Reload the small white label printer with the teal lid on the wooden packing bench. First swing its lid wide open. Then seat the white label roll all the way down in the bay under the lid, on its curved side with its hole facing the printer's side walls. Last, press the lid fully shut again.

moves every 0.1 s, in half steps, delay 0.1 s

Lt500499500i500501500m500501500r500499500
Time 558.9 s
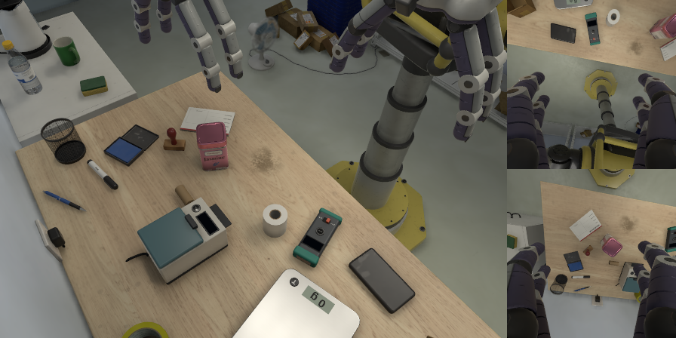C552 R463622424500600500570500429202t529383735i529616735m471616735r471384735e489543539 L560606376500600500430500571202t529617735i529383735m471383735r471617734e658545314

L488506495t500488500i500512500m500512500r500488500
L468514488498502504500r500488500
L443526480496504505500t500490500i500511500m500511500r500489500
L422536473494506506500t500494500i500511500m500511500r500489500e455500502
L411542468494506506500t500495500i500511500m500511500r500489500e449500504
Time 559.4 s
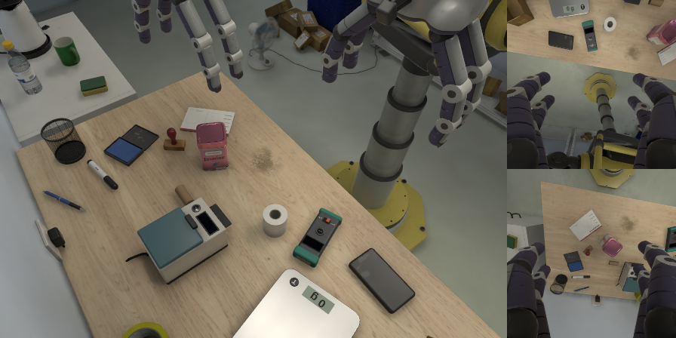C552 R463622424500600500570500429202t529383735i529616735m471616735r471384735e489543539 L552610373498600498431500572181t529604735i529397735m471397735r471603735e655545314

L405544467493506508500t500494500i500511500m500511500r500489500e449502504
L407544466493504511500t500493500i500511500m500511500r500489500e451506503
L406542464493504511500t500492500i500511500m500511500r500489500e453508502
L404542465491506512500t500492500i500511500m500511500r500489500e451510503
L402544466491506512500t500492500i500511500m500511500r500489500e451512503
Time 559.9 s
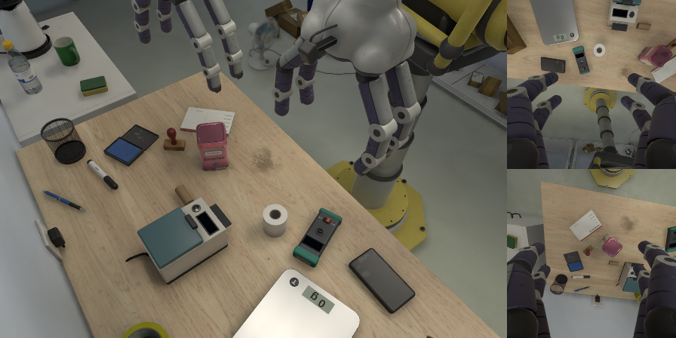C552 R463622424500600500571500429202t529383735i529616735m471616735r471384735e489543539 L528620365494600494434500575151t529592735i529415735m471415735r471585735e640546315

L404546465492506514500t500491500i500511500m500511500r500489500e452512504
L403544463492506514500t500491500i500511500m500512500r500488500e452514504
L407542466492506514500t500491500i500505500m500505500r500495500e453516506
L405544467493506511500t500491500i500505500m500505500r500495500e448518506
L407546470493506511500t500490500i500504500m500503500r500497500e449518508
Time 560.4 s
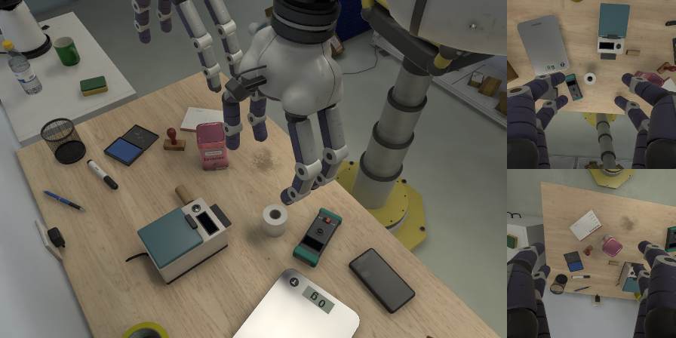C552 R463622424500600500571500429202t529383735i529616735m471616735r471384735e489543539 L503632356487598489439500579123t529578735i529429735m471430735r471570735e624549318

L408548472494504510500t500502500i500501500m500501500r500499500e448520509
L413550476494504510500t500494500i500513499m500514499r500486499e446522510
L418550482t500496500i500501500m500501500r500499500e447522512
L426548487t500496500
L432548490t500497499i500501500m500501500r500499500
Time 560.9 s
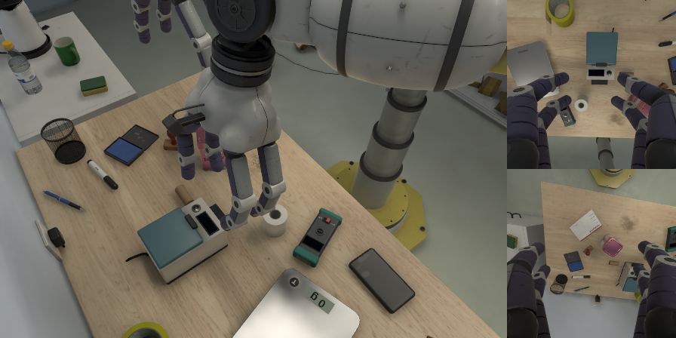C552 R462622424500600500570500429202t529383735i529616735m471616735r471384735e489543539 L483643350483598487441501581106t529570735i529438734m471439734r471561734e608554321

L443540493t500498500i500498500m500498500r500503500
L459530496i500498500m500498500r500502500
L474518499
L486508499
hold
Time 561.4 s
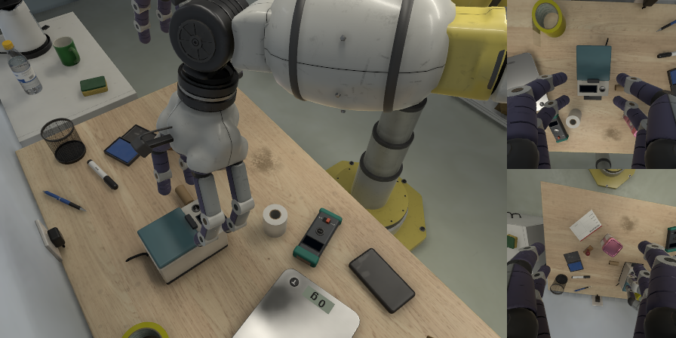C552 R462622424500600500570500429202t529383735i529616735m471616735r471384735e489543539 L470652348482597486441500581108t529567735i529433735m471433735r471567735e597560324

hold
hold
L500518500502500496500
L497536499505500493500
L496552498507500492500
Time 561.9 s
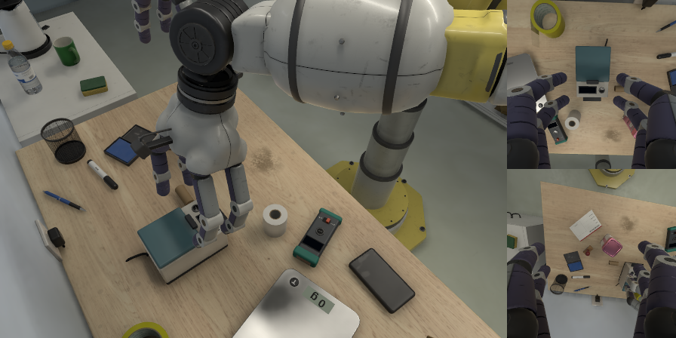C552 R463622424500600500570500429202t529383735i529616735m471616735r471384735e489543539 L469654348482598487441500581108t529567735i529433735m471433735r471567735e597561324

L497552499504500495500e482520501
L498544501
L499532503500500500500
L500520500
hold
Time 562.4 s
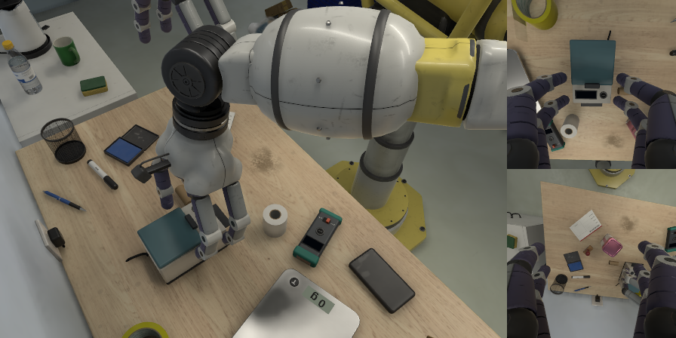C552 R463622424500600500570500429202t529383735i529616735m471616735r471384735e489543539 L469665349486598490441500581108t529567735i529433735m471433735r471567735e593566324

hold
Lt500494500i500506500m500506500r500494500
Lt500488500i500512500m500512500r500488500
Lt500488500i500512500m500512500r500488500
Lt500497499i500504499m500504499r500496499
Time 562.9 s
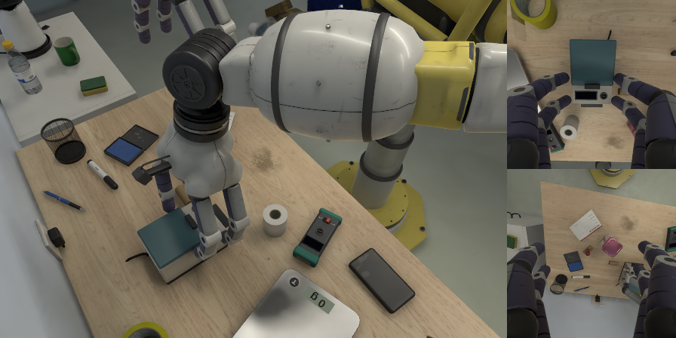C552 R462622424500600500570500429202t529383735i529616735m471616735r471384735e489543540 L469666349486598490441500581094t529560735i529441735m471441735r471560735e593566324

Lt500488497i500518497m500517497r500481497
Lt500477494i500534492m500534492r500465492
Lt500471494i500541490m500541490r500458490
hold
Lt500473494
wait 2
L503500501495500507500
L504504500488500516500
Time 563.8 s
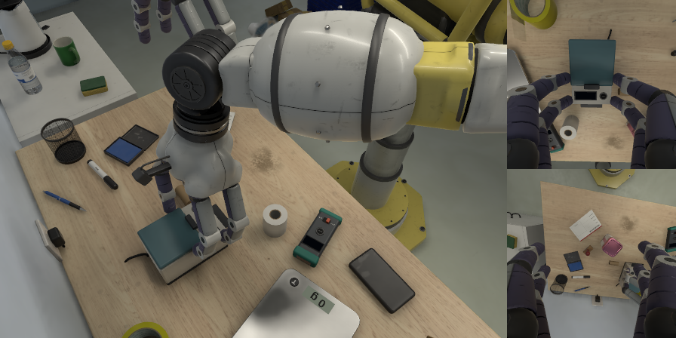C552 R462622424500600500570500429202t529383735i529616735m471616735r471384735e489543539 L469666348486598490441500581089t529558734i529443734m471443734r471558734e593566324

L505506502484502521500
L503508501482502522500
L503512501483502523500
L502514499482502524500
L501514497482502524500e523482496
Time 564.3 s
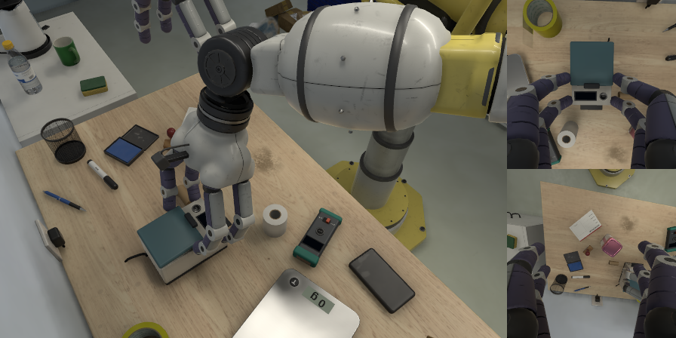C552 R463622424500600500571500429202t529383735i529616735m471616735r471384735e489543539 L469665349472594479441500581089t530558734i529443734m471443733r471558733e599562322

L499512498483500523500
L498512497488500519500
L495510496489502513500t499479496i500530494m500530495r500469495
Lt500493499i500510499m500510499r500489499
L496510498493500508500t500501500i500499500m500499500r500501500
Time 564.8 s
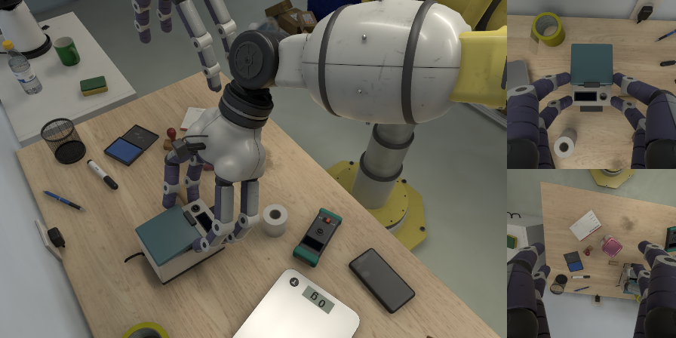C552 R463622424500600500570500429202t529383735i529616735m471616735r471384735e489543540 L469665349461587471441500581089t530558734i529443734m471443733r471558733e603559321

L498512497t500504500i500498500m500498500r500503500
Lt500505500i500496500m500496501r500505501
Lt500509500i500492500m500492501r500509501
Lt499506500i500493500m500492501
Lm500495501r500504501
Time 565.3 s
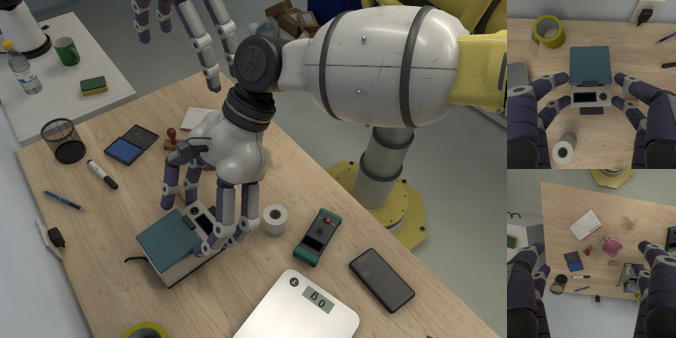C552 R462622424500600500570500429202t529383735i529616735m471616735r471384735e489543539 L468666348458585469441500581102t530564734i529436735m471437734r471564734e603559321

L500500500i500499499
Li500501500r500499500
hold
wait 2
L490494490502498496500
L480486481506498494500
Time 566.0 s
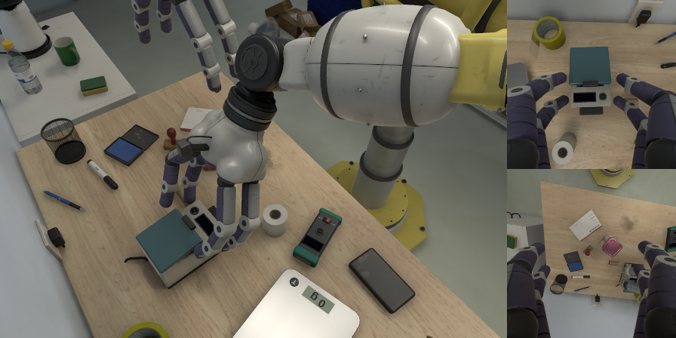C552 R463622424500600500571500429202t529383735i529616735m471616735r471384735e489543539 L468666348457585469441500581109t529567734i529433735m471432735r471567734e603559321

L472480475508496491500
L473480472508494491500
L471480473507494492500
L476484479505496493500t500494500i500506500m500506500r500494500
L482488485t500488500i500512500m500512500r500488500
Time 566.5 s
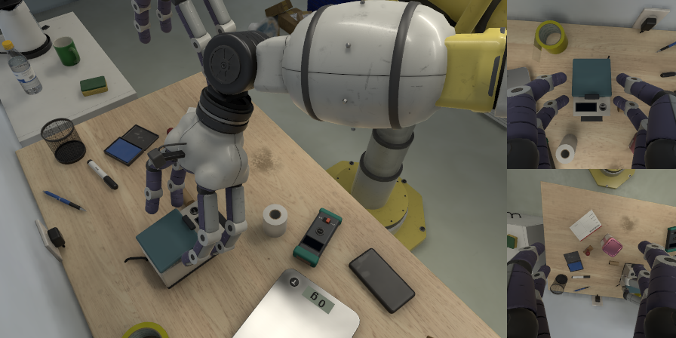C552 R463622424500600500570500429202t529383735i529616735m471616735r471384735e489543539 L462662342465590473438500579109t529567734i529433735m471432735r471567734e599561323

L491494492t500488500i500512500m500512500r500488500
Lt500497500i500504500m500504500r500497500
L501498497t500497500i500506499m500507499r500491499
Lt500488498i500520496m500522496r500476496
L499496498t500476495i500535491m500537491r500460491
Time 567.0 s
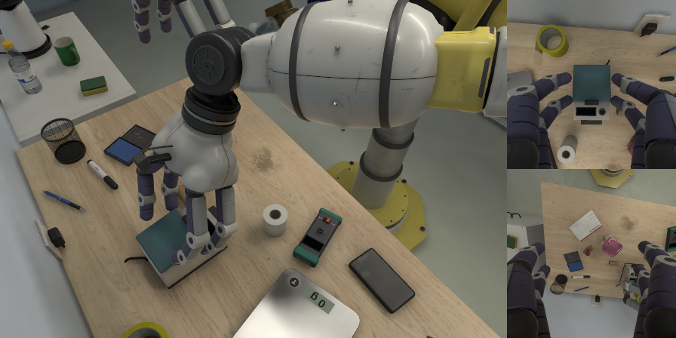C552 R463622424500600500570500429202t529383735i529616735m471616735r471384735e489543539 L460660341467591474438500578086t529556734i529444734m471441735r471560735e597561324

L497480495t500478494i500533491m500540490r500457489e501486506
L491462492498500501500t500509502i500486504m500505500r500492500
L484446484498500504500m500506501r500491501
L477446481496500505500m500507500r500490500
L469448474494500506500m500509499r500487499
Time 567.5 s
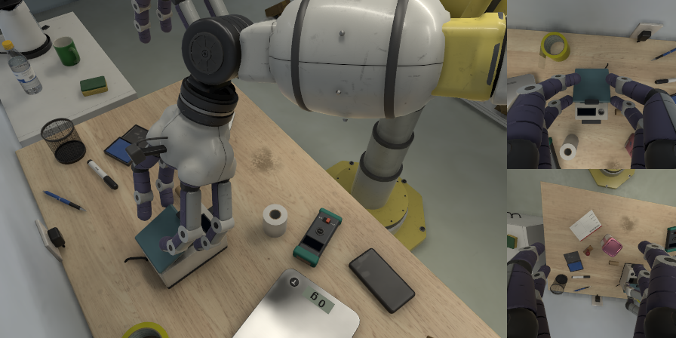C552 R463622424500600500570500429202t529383735i529616735m471616735r471384735e489543539 L458653339466590473438500578065t529547733i529457733m471442735r471560735e598559325

L462452469492500507500m500510499r500485498
L457460465493498508500m500511499r500484498
L455472461493498508500i500499500m500512499r500483498
L451484459493500508500m500513499r500481498e480502514
L451494459493500508500m500514498r500480497
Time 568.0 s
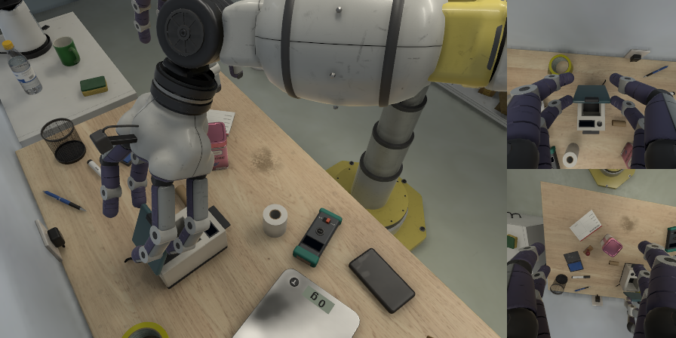C552 R463622424500600500570500429202t529383735i529616735m471616735r471384735e489543539 L449642331462587469437500578077t529552734i529449735m471443735r471559735e595558327

L460502465492500507500m500515498r500479497
L469506474494500506500t500508501i500492500m500508499r500486498
L482506485t500519501i500481500m500495499r500498499
Lt500517500m500493499r500501499
Lm500492499r500503499
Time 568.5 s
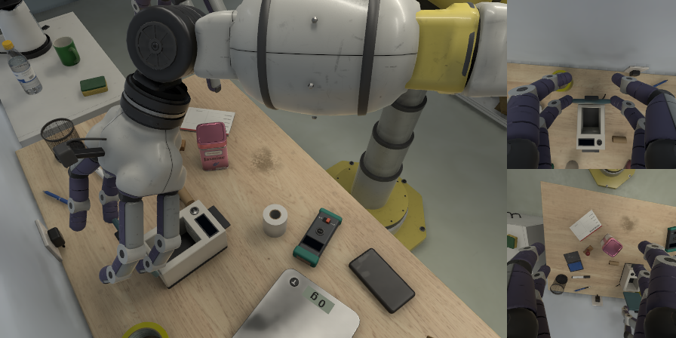C552 R462622424500600500570500429202t529383735i529616735m471616735r471384735e489543539 L439641324459585467437500578086t529556735i529444735m471442735r471559735e589560330

Lm500492500r500504499
L503500501m500493500r500505499
Lr500506500
Lr500506500
Lr500505501
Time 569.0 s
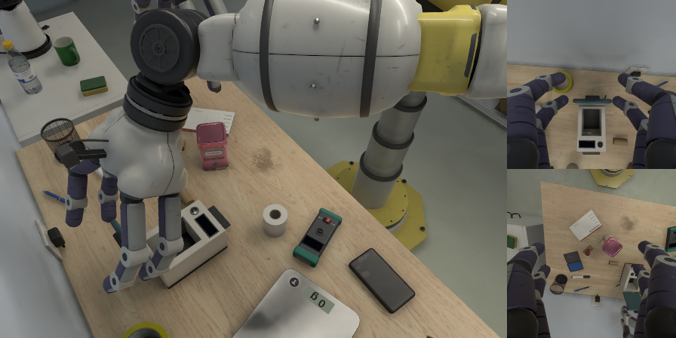C552 R463622424500600500570500429202t529383735i529616735m471616735r471384735e489543539 L439641323458584466437500578115t529570734i529430734m471430734r471566734e590560330

hold
hold
hold
L515488514
L532476528t500499500i500501500m500502500r500499500
L552466539499504498500m500501500
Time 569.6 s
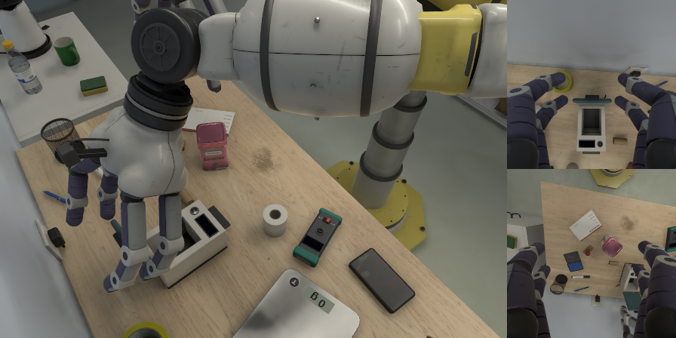C552 R462622424500600500570500429202t529383735i529616735m471616735r471384735e489543540 L440641324458584466437500578115t529570734i529430734m471430734r471571735e591559330

L564470544502508495500t500496500i500504500m500504500r500496500e548468487
L570488543505516485500t500492500i500511500m500511500r500489500
L570506538508522477500t500496500i500504500m500505500r500496500
L567520533509528474500t500499500m500501500
L564528528510528473500t500492499i500511499m500510499r500489499
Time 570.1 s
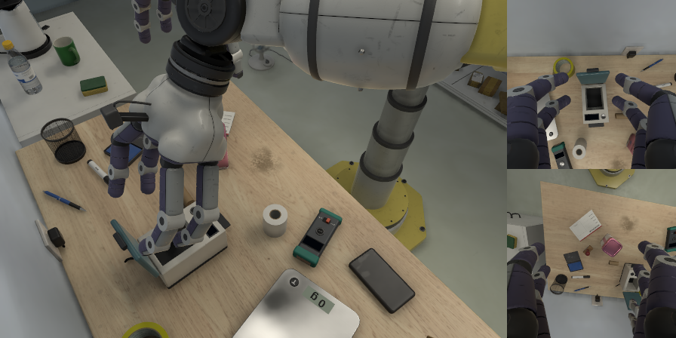C552 R463622424500600500570500429202t529383735i529616735m471616735r471384735e489543540 L456636335460587471446503584101t529564734i529437735m471438734r471563735e602553325

L562528529510530473500t500495500i500505500m500504500r500495500
L561528527509530472500t500495500i500505500m500505500r500495500e509512488
L560528528509528472500i500503500m500503500r500497500
L561528530509528472500t500492499i500512498m500512498r500487498
L561528527509528474500t500496500i500504500m500504500r500496500
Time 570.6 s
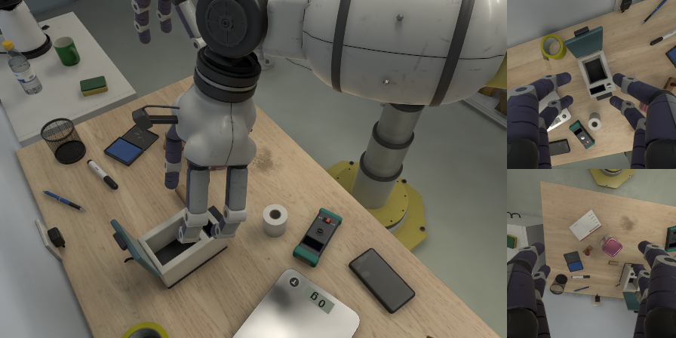C552 R463622424500600500571500429202t529383735i529616735m471616735r471384735e489543540 L473643343474596485471507596089t529558734i529443734m471443734r471557734e607557320

L561528527508528473500t500496501i500504501m500504501r500496501
L563530531509528472500t500497501i500502501m500502501r500498501
L562532532509528472500t500496500i500504500r500495500e490512499
L565538530509526474500t500495500i500504500m500504500
L566542531507524475500t500497499i500504499m500504499r500496499
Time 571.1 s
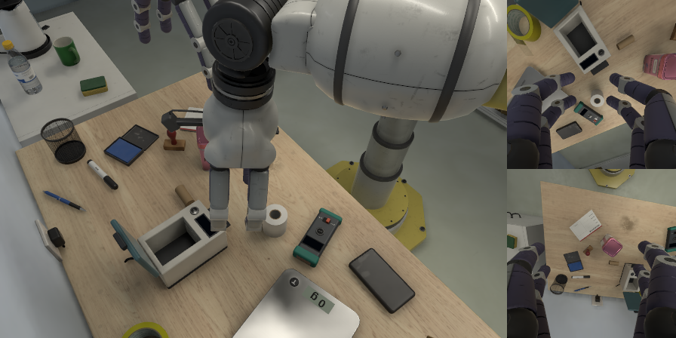C552 R462622424500600500570500429202t529383735i529616735m471616735r471384735e489543540 L490650351492600495498504600074t529551735i529452734m471451734r471548735e608561317

L554538527506516483500t500490498i500515497m500515497r500485497
L539530519505510488500t500499500i500501500m500500501r500499500
L522518510t500493499i500508499m500508499r500492499
Lt500503501i500493502m500494502r500507502
L500502500501500497500
